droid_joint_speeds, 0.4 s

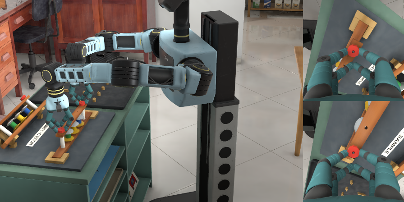R joints 80 41 -74 106 85 -102 62, 456 -144 109, 0 -1 -100, 100 2 0, 19, tips 18 -17 130, 19 18 130, -19 5 126, -19 -5 126. L joints 108 12 -115 65 -65 79 47, 562 67 109, 0 0 -100, 100 1 0, 19, tips 20 17 131, 19 -18 131, -19 -5 127, -19 5 127. Torso joints 595. Base. Camera 603 1657 947, -22 -87 -43, -97 26 -2

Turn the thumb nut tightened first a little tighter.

[-0.03, 0.01, 0.03, 0.04, 0.00, -0.02, 0.60, 0.96, 0.000, 0.000, 0.000, 0.000, 0.000, 0.000, 0.000, 0.000, 0.000, 0.000, 0.000, 0.000, -0.01, 0.04, 0.06, 0.07, -0.06, 0.02, -0.52, 0.96, 0.000, 0.000, 0.000, 0.000, 0.000, 0.000, 0.000, 0.000, 0.000, 0.000, 0.000, 0.000, 0.000, 0.000, 0.000, 0.000]
